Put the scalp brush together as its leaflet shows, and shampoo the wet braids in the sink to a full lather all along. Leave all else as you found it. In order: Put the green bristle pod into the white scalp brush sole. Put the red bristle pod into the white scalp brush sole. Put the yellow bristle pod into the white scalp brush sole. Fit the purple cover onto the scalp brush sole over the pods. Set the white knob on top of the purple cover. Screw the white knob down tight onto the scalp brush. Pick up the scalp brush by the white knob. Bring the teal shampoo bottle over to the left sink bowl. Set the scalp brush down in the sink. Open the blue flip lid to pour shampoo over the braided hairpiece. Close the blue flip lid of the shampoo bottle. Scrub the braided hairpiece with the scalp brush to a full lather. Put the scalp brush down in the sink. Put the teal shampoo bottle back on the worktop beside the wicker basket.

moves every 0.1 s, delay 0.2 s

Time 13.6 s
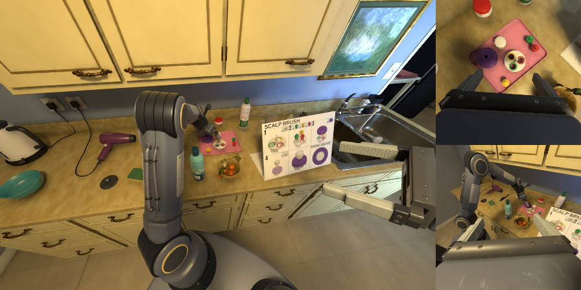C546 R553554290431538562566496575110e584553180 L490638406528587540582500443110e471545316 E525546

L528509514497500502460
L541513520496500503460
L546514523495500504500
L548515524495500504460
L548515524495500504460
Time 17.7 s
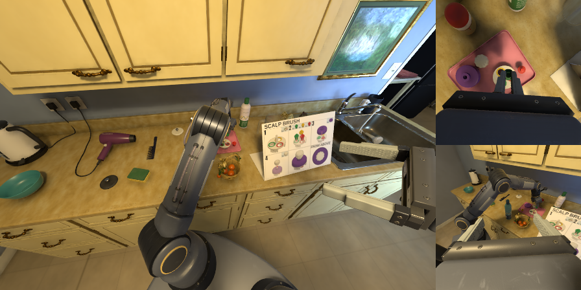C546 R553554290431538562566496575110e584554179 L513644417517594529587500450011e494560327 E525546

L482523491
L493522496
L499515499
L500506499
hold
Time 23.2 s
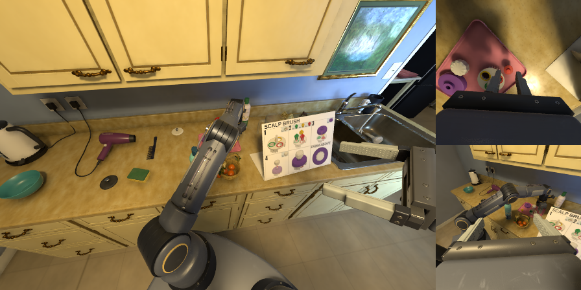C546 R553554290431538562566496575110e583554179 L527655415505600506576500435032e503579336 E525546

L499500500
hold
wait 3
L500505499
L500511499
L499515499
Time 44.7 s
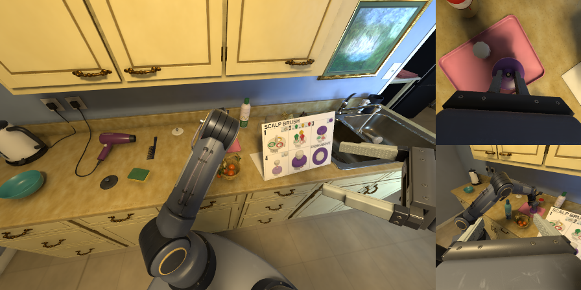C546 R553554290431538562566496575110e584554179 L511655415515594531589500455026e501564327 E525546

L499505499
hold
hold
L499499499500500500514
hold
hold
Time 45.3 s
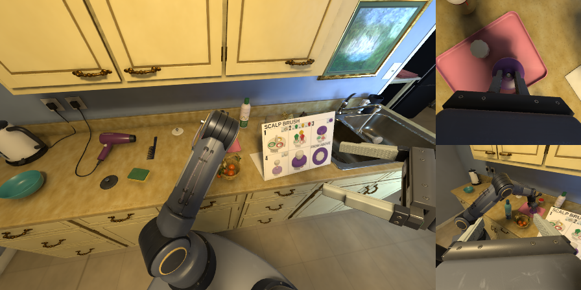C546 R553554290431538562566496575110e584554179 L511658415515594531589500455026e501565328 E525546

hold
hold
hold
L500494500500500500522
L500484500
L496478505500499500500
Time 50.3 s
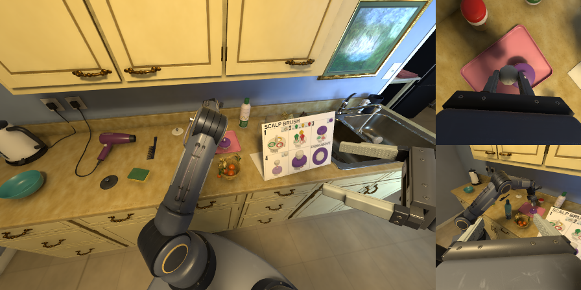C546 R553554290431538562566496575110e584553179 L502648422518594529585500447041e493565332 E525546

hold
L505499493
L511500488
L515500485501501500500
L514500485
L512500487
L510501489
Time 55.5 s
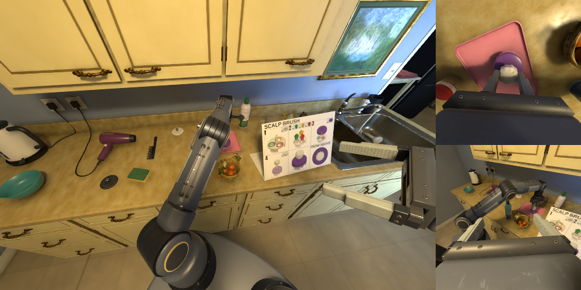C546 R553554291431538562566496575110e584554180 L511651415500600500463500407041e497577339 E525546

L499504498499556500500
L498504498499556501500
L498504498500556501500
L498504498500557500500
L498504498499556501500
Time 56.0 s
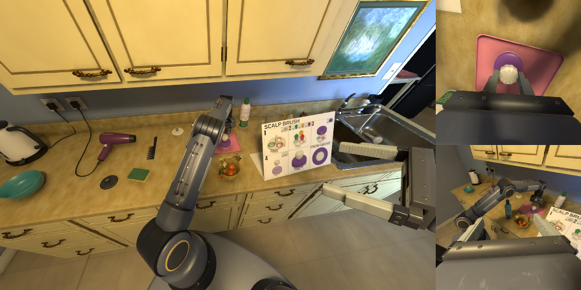C546 R553554290431538562566496575110e584554179 L511651415500600500404500470041e492576340 E525546

L498504499500556501500
L498504499500557501500
L498504499500557500500e495501502
L498504499500556501500
L498504499500556501500
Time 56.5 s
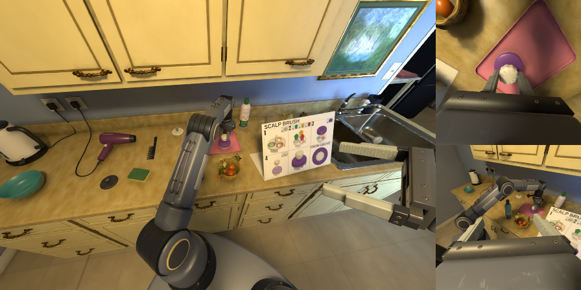C546 R553554290431538562566496575110e584554179 L511651414500600500431500572041e488575342 E525546

L497504499500557501500
L497504499500556500500
L498504499501557500500
L498504500501557500500
L498504500500555500500
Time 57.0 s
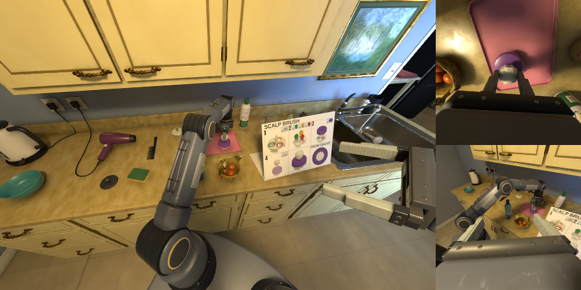C546 R553554290431538562566496575110e584553179 L511651414500600500513500599041e484575343 E525546

L498504500500557500500
L498503500501557500500
L499503500501553500500
L499501500501534500500
L499499499500514500511
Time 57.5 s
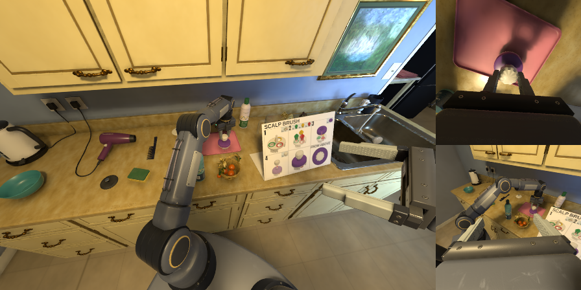C546 R553554291431538562566496575110e584553180 L511651414500600500594500534041e480576344 E525546

hold
hold
hold
hold
hold
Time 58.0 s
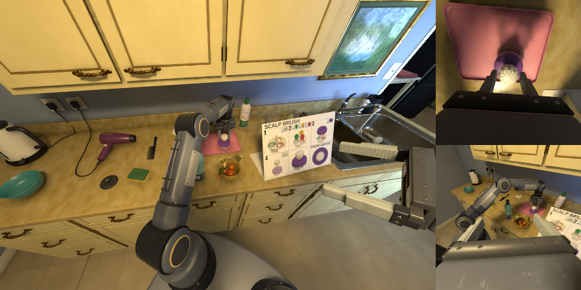C546 R553554290431538562566496575110e584554179 L510651414500600500599500514050e479576344 E525546

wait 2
L499499499501478500500
L499499499501457500500
L500498499500446500500
L500499500500446500500
L499500499500447500500e511500497
L499500499500446500500
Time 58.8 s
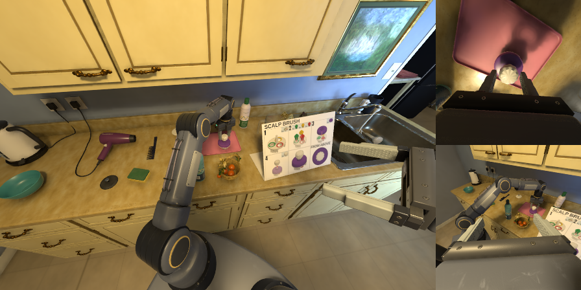C546 R553554290431538562566496575110e584554179 L510651414499600500581500559052e481575344 E525546

L499499499500446500500
L500499499501446500500
L499499499501446500500
L499499499500446500500
L500499499500446499500
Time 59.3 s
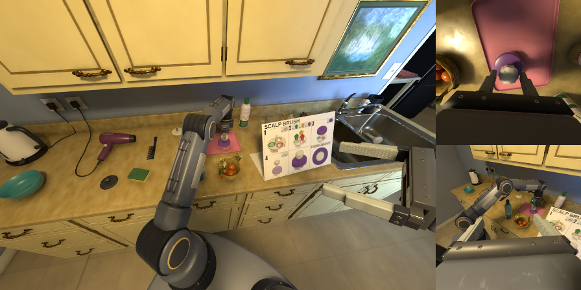C546 R553554290431538562566496575110e584554179 L510651414499600500508500600052e485575342 E525546

L500500499500446500500
L499500499500446500500
L499499499500446500500
L499499499500447500500
L499499499500446500500
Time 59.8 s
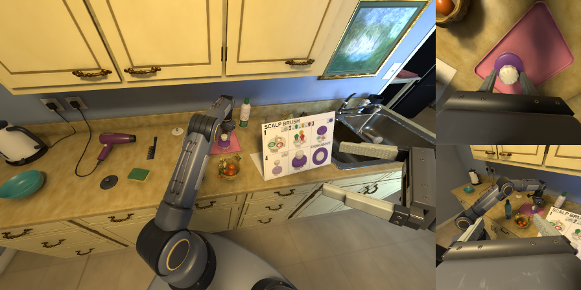C546 R553554290431538562566496575110e584554179 L510651414499600500416500555052e489575341 E525546

L499499499501447500500e510501497
L500499499501447500500
L500500499500447500500
L500500499500446499500
L499499499500445500500
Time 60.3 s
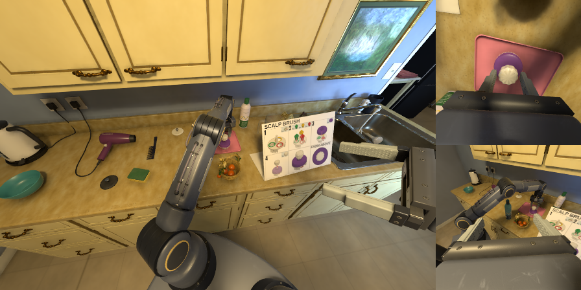C546 R553554290431538562566496575110e584554179 L510651414499600500407499463052e493576340 E525546

L499499499500446500500
L499499499500446500500
L499499499501446500500
L500499499500445500500
L500500499500450500500e509505498
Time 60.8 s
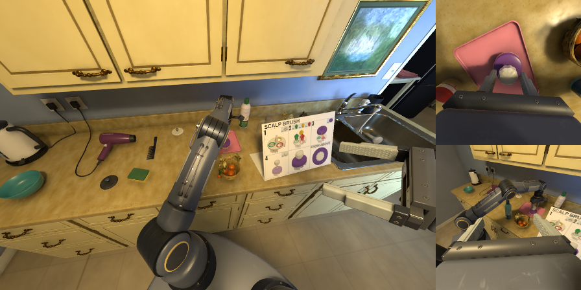C546 R553554290431538562566496575110e584554179 L510651414500600499477499403052e496577339 E525546

L499500500500467500500
hold
L499499499
L499499499500500500460
L499499499500500500460
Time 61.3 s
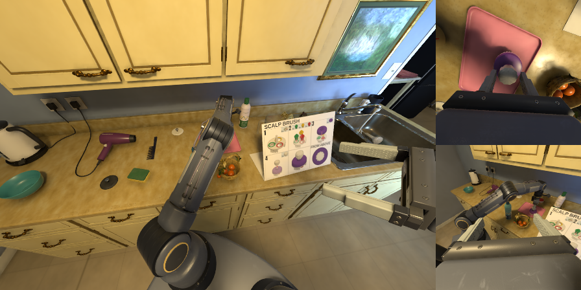C546 R553554290431538562566496575110e584554179 L510651414500600500544499410052e499578338 E525546

L499500499500500500460
hold
L500499499501500500460
L500499499501500500490
L500499499500500500490
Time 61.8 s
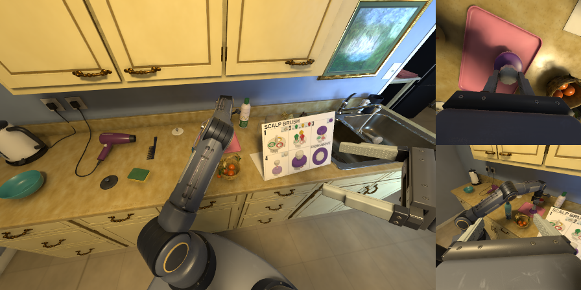C546 R553554290431538562566496575110e584554179 L510651414500600499544499410041e499578338 E525546

L499499499500500500490
hold
hold
hold
hold
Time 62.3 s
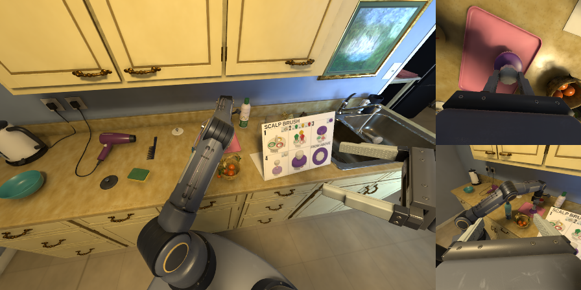C546 R553554290431538562566496575110e584554179 L510651414500600500544500410041e499578338 E525546

L499502500
L499504500500504500500
L499504499500522500500
L499504499500541500500
L499504499500552500500
L499504499500554500500
L499504499500555500500
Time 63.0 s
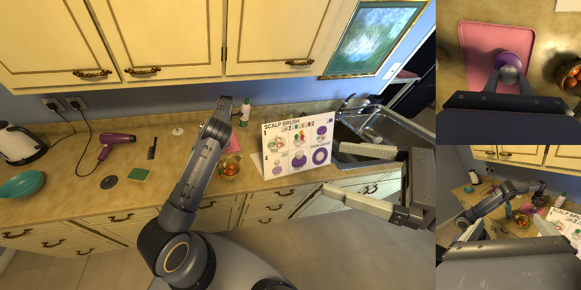C546 R553554290431538562566496575110e584554179 L511651414500600500507500400041e498578339 E525546

L499504499500555500500
L499504499500554500500
L499504499499555500500e495502503
L499504499499555500500e495502503
L499504499500555500500e494500502
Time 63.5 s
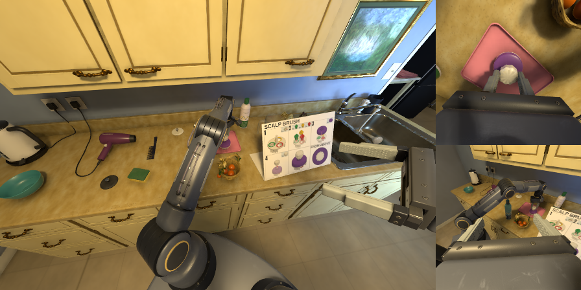C546 R553554290431538562566496575110e584553179 L511651414500600500428500430041e494576340 E525546

L499504499500555500500e493500503
L499504499499555500500e493501503
L498504499499555500500
L498504499500555500500
L498504499500555500500
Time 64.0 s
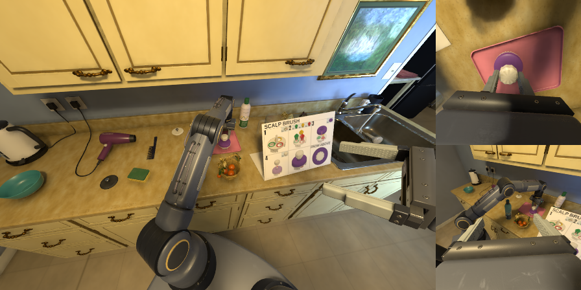C546 R553554291431538562566496575110e584554180 L511651415499600500404500530041e491576341 E525546

L498504499500555500500
L498504499500555501500
L498504499500554501500
L498504499500555501500
L498504499500556501500
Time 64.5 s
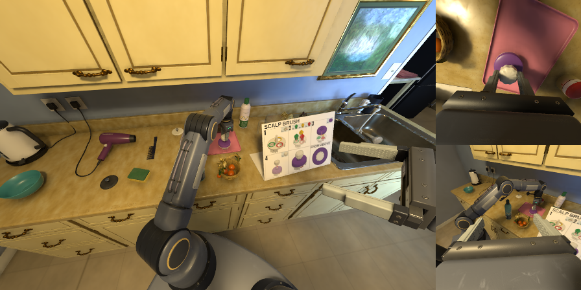C546 R553554290431538562566496575110e584553180 L511652414500600500470499595041e486575342 E525546

L498504499500555501500
L498504499500555500500
L498504499500555500500
L498504499500556500500e496503503
L499504499500555501500e497504503
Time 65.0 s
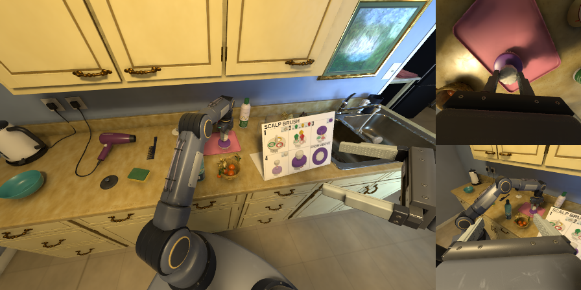C546 R553554290431538562566496575110e584553180 L511652414500600501562499579041e482575343 E525546

L499503499500551501500e495504503
L498501500500533500500
L498499500500514500511
hold
hold
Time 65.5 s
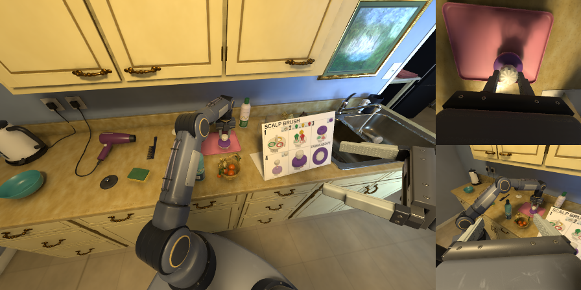C546 R553554290431538562566496575110e584553179 L510651414500600500599500513041e479576344 E525546

hold
hold
hold
L500499499500479500500
L500499499500457500500
L500499499500447500500
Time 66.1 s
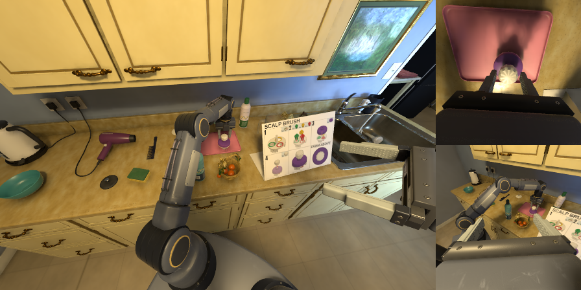C546 R553554290431538562566496575110e584553179 L510651414500600500599500512052e479575344 E525546

L499500499500446500500
L499500499500447500500
L499499499500446500500
L499499499501446500500
L499499499501446500500
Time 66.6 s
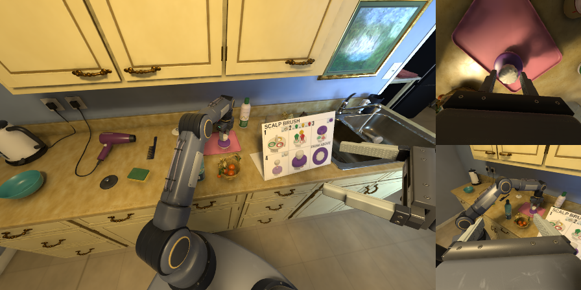C546 R553554290431538562566496575110e584553179 L510651414500600500563500578052e482575343 E525546

L500499499500445499500
L499499499500446499500
L499499499500446500500e511500497
L499499499500446500500
L500499499500447500500
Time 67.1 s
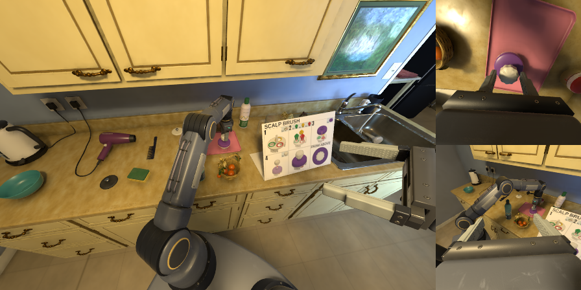C546 R553554290431538562566496575110e584553179 L510651414500600500462500593052e486575342 E525546

L500500499500447500500
L500500499500446500500
L499500499500446500500
L499499499500446500500
L499499499501445500500
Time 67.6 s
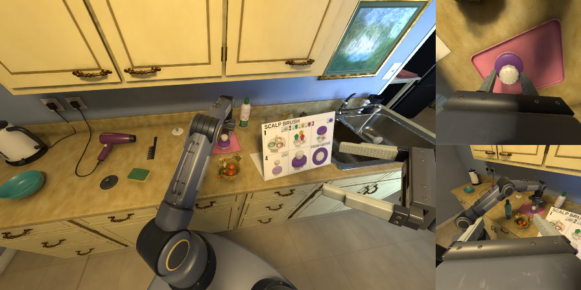C546 R553554290431538562566496575110e584554179 L511652414499600500403499522052e490575341 E525546

L499499499501446500500
L499500499500447499500
L500500499500447499500
L500499499500446500500e510504497
L500499499500446500500
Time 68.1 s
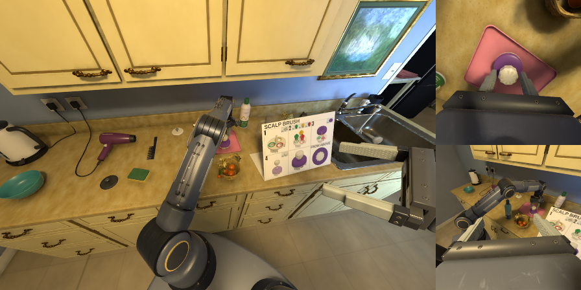C546 R553554290431538562566496575110e584554179 L510652414500600500426500432052e494576340 E525546

L499499499500446500500
L499500499500445500500
L499499499501450500500
L499499499501468500500
L499499499500487500500
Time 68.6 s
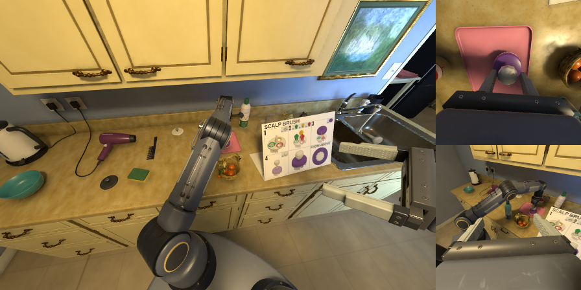C546 R553554290431538562566496575110e584554179 L510652414500600499514499401052e498577338 E525546

hold
L499500500500500500460
L499499499500501500460
L499499499500501500460
hold
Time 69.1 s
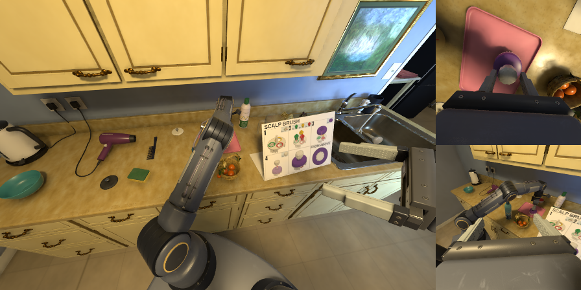C546 R553554290431538562566496575110e584554179 L510652414500600500542500409052e499578338 E525546

hold
L500500499500500500460
hold
hold
hold
hold
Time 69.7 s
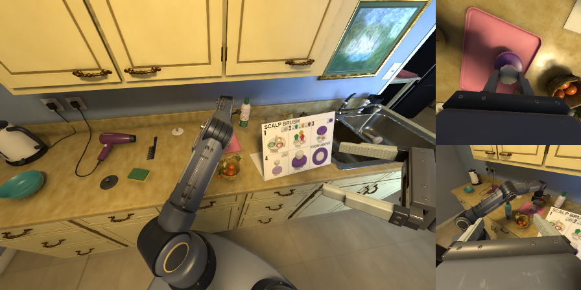C546 R553554290431538562566496575110e584554179 L510652414500600500542500409041e499578338 E525546

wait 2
L499502499
L499504499500503499500
L499505499500521499500
L499505499500541500500
L499505499500552500500
L499505499500554500500e495500503
L499505499500555500500e496500502
L499505499500556500500e495500502
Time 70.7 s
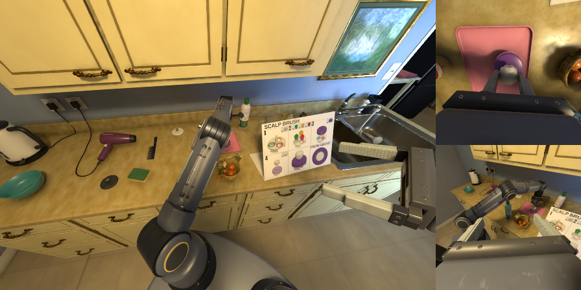C546 R553555291431538562566496575110e584553180 L511652414500600500496500400041e497577339 E525546

L499505499500555500500
L499505499500555500500
L499505499499554500500
L499505499499554500500
L499505499500554500500
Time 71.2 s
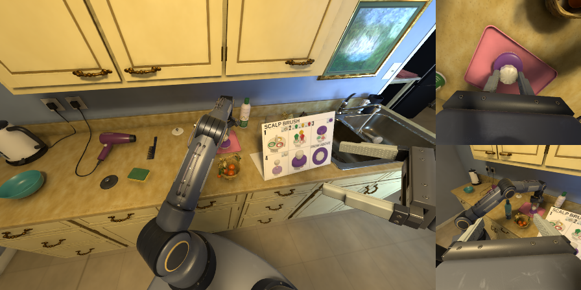C546 R553554291431538562566496575110e584553180 L511651414500600500415500448041e494576340 E525546

L499505499500555500500
L499505499500554500500
L499504499500554501500
L499504499500555501500
L499505500500555500500
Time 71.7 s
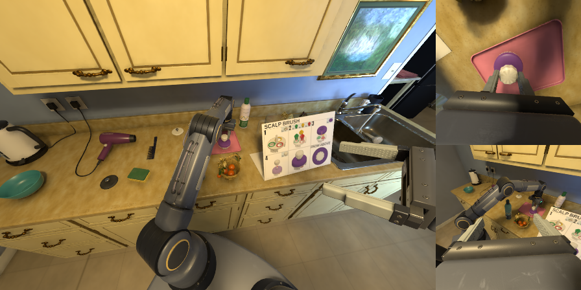C546 R553554291431538562566496575110e584553180 L511652414500600500408500540041e489575341 E525546

L499505500500554500500
L499504499500554501500e496501502
L499504499500555501500e496501502
L499504499500554500500e494501502
L499504499500555500500
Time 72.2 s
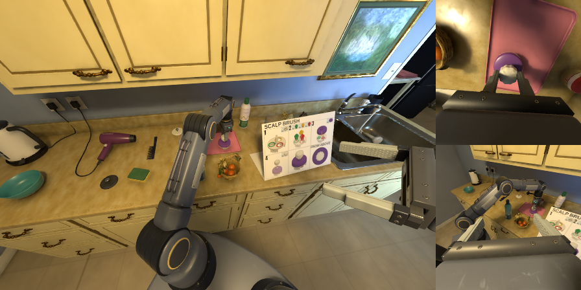C546 R553554291431538562566496575110e584553180 L511652415500600500471500596041e485575343 E525546

L499504499500556500500
L499504499500554500500
L499504499500554500500
L499504499500555500500
L499504499500551500500
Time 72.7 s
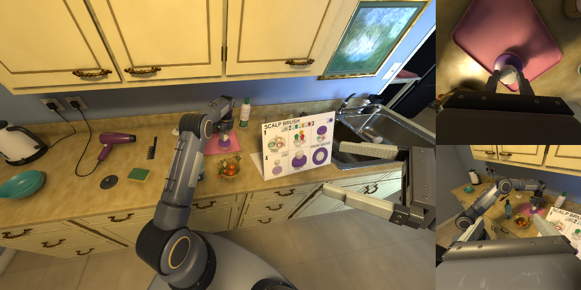C546 R553554290431538562566496575110e584553180 L511652414500600500563500578041e482576344 E525546

L499502499500533500500
L499500499500514500512
hold
hold
hold
